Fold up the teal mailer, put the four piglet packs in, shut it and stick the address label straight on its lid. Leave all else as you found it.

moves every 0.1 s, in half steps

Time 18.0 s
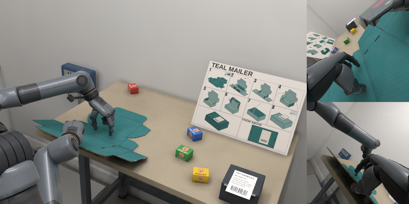C528 R437676498498582557498443582021t517521624i526572625m506544574r487541566e453678367 L457689539500600500406500535037t517488624i527413625m506456575r487460567e359647507

R492510495500496500500 L422462477i500505500
R494516494502496499500 L413494465
R497530492503494501500 L433528473
R496542489503492501500 L463546486
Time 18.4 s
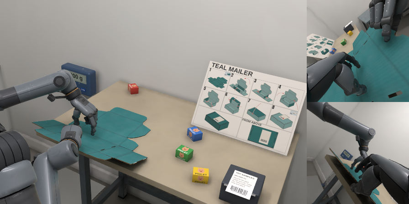C528 R435681497496581558495442581021t517521623i526572625m506544574r487541566e453676364 L441689534500600500406500534036t517489624i527417625m506456575r487460567e341655507

R498546488504490501500 L485548495
R496548489504490501500 L495540498
R497548492504490501500 L497544499t500497500i500504500m500500499r500500499
R499544496504492501500 L498548501t500491500i499510499m500500497r500500497
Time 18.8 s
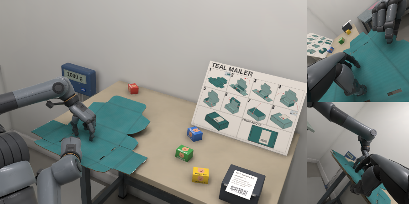C528 R434691494492579561489439578024t517517624i526572625m506544574r487541566e453674359 L440695533501600500406501534036t517490624i527418625m506456575r487460566e339658505

R502526499503496501500t500503500 L499542503t501485499i499515498
Rt500505500 Lt500485499i499513499m500500497r500500497
Lt500487499i499510499m500500497r500500497
R502502506t499505499 Lt500492500i500505500m500500497r500500497
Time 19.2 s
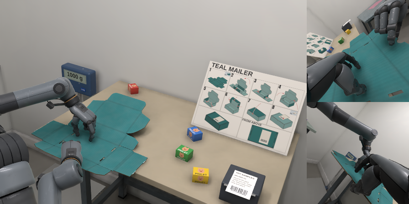C528 R434693494491578561488438578023t517519624i526572625m506544574r487541566e453673358 L441695533501600500406501534031t517487623i526422625m506456570r487460562e340658505

Lt500496500i500502500m500500497r500500497
Rt499505499e529488504 Lt500498500i500501500m500500497r500499498
Re548480508 Lt500499500i500499500
R504502505498498501500e548478510 L495536504t500501500m500500501r500499501
